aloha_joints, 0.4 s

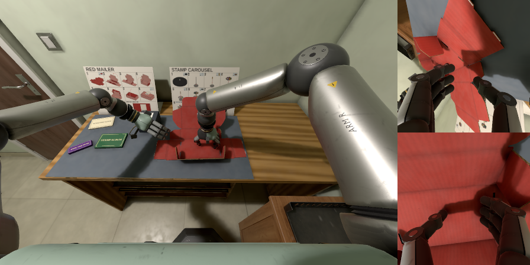R joints 108 5 -129 90 -55 9 -97, 570 -46 32, 15 -6 -99, 1 -100 6, 63, tips 0 -41 144, 23 40 147, 0 39 146, -23 40 147. L joints 90 52 -104 85 -46 37 -5, 596 184 95, 2 -71 -71, 75 48 -45, 36, tips 0 28 145, 23 -26 147, 0 -26 147, -23 -26 147. Torso joints 736. Base. Head 0 48. Camera 131 1 611, 67 0 -74, 0 -100 0
[1.576, 0.906, -1.818, 1.482, -0.796, 0.639, -0.081, 0.29, 0.000, 0.028, 0.145, 0.023, -0.026, 0.147, 0.000, -0.026, 0.147, -0.023, -0.026, 0.147, 1.887, 0.079, -2.259, 1.565, -0.960, 0.165, -1.689, 0.50, 0.000, -0.041, 0.144, 0.023, 0.040, 0.147, 0.000, 0.039, 0.146, -0.023, 0.040, 0.147, 0.736, 0.000, 0.000, 0.000, 0.000, 0.838]

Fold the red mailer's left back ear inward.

[1.490, 0.895, -1.774, 1.461, -0.712, 0.534, 0.020, 0.29, 0.000, 0.027, 0.145, 0.023, -0.025, 0.147, 0.000, -0.027, 0.147, -0.023, -0.026, 0.147, 1.871, 0.047, -2.272, 1.538, -0.973, 0.167, -1.686, 0.58, 0.000, -0.051, 0.145, 0.023, 0.040, 0.147, 0.000, 0.040, 0.147, -0.023, 0.040, 0.147, 0.735, 0.000, 0.000, 0.000, -0.001, 0.838]
